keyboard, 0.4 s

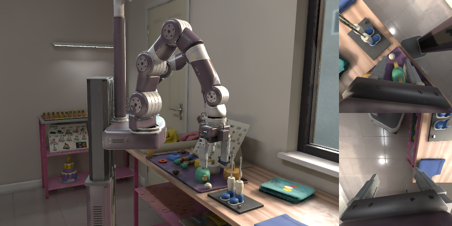R 158 318 1011, 0 100 0, 78 0 63, 94. L 191 399 1467, -13 91 -40, -92 3 38, 47. Base. Camera 606, 0 15 99, 100 -1 0

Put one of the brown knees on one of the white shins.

L> a65 f54 w80 e22 j1
